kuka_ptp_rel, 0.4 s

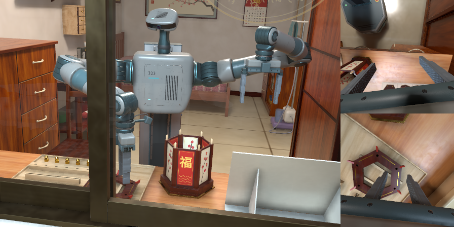R joints 101 23 -110 75 -75 78 -56, 716 -146 102, 0 0 -100, 96 27 0, 56. L joints 132 65 -105 116 -64 103 -128, 463 378 322, 0 0 -100, 0 100 0, 128. Torso joints 641. Base. Camera 1818 -70 655, -96 6 -28, 5 100 4

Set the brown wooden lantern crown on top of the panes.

R: PTP_REL {A1 -1.12, A2 0.89, A3 -1.11, A4 -0.98, A5 -0.28, A6 -1.46, A7 -2.74}
L: PTP_REL {A1 0.09, A2 -0.06, A3 0.05, A4 -0.11, A5 0.10, A6 0.12, A7 -0.02}
SET_torso({t1 -1.2})
